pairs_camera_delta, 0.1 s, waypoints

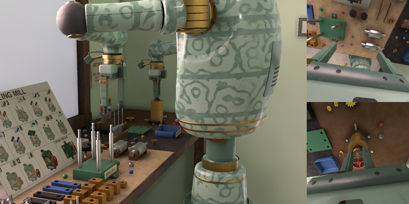R 17 -37 2070, 0 98 19, 28 -18 94, 25. L -135 -8 1484, -2 98 18, 35 -17 92, 110. Base. Camera 491, 1 -98 -19

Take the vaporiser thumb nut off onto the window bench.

R: position x=+0 y=-2 z=+0 rotation rx=-0.4 ry=-16.2 rz=-3.1 grip=-25 | L: position x=+0 y=+0 z=+1 rotation rx=+0.1 ry=+0.1 rz=-0.4 | base forward=+0 left=+0 turn_left=-0.1
